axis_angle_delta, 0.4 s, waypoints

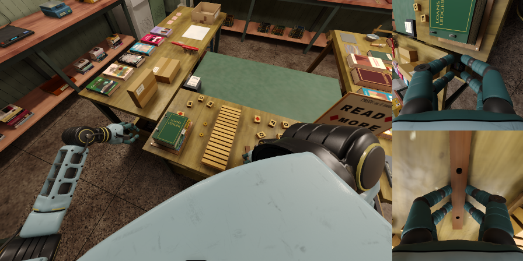R 142 -405 15, 0 0 -100, 53 85 0, 20, tips 19 -16 130, 19 20 130, -19 19 131, -19 -17 130. L 525 74 188, 27 -54 -80, -63 52 -57, 11, tips 19 13 131, 19 -14 131, -19 -14 131, -19 14 131. Base. Head -30 60. Camera 109 -34 739, 43 -25 -87, -50 -87 0

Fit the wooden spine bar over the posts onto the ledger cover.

right position: 0.1 -0.1 1.2; rotation: 0.05 0.09 1.00 0.2; gripper: 0.5; thumb: 0.0 2.8 -1.6; index: 0.0 -4.3 -2.9; middle: 0.0 -4.4 -3.0; ring: 0.0 4.1 -2.8
left position: 0.0 0.0 0.0; gripper: 1.1; thumb: 0.0 0.0 0.0; index: 0.0 0.0 0.0; middle: 0.0 0.0 0.0; ring: 0.0 0.0 0.0
base: 0.0 0.0 0.0
